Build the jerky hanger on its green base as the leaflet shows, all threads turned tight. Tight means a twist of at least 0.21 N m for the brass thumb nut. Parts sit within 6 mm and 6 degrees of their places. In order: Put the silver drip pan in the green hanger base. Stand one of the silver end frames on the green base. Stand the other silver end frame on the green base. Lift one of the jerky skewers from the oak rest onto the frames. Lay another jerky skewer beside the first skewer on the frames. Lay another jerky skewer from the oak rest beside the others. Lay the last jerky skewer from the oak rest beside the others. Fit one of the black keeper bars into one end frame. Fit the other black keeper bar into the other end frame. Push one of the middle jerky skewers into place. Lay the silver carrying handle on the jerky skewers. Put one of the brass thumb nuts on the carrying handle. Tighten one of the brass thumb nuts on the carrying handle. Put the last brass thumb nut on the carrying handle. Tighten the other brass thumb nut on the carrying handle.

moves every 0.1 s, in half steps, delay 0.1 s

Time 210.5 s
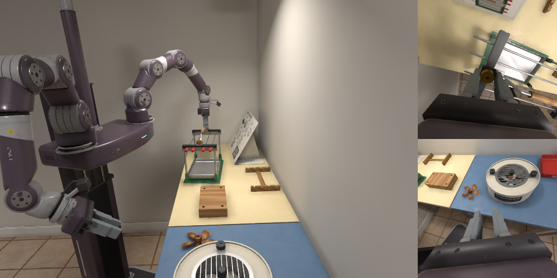C518 R433607390572564527535499406026e388505397 L490603627500600500517500402034e455499589

L498498500500428500500
L498498500500470500500
hold
L500498500500500500466
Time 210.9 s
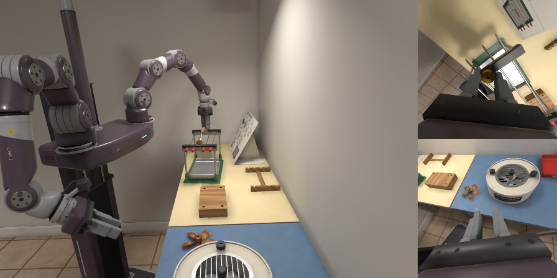C518 R433607390572564527535499406026e388505397 L490602627500600501557501418034e455498589

hold
hold
hold
L498500500500504500500
L498500500500538500500
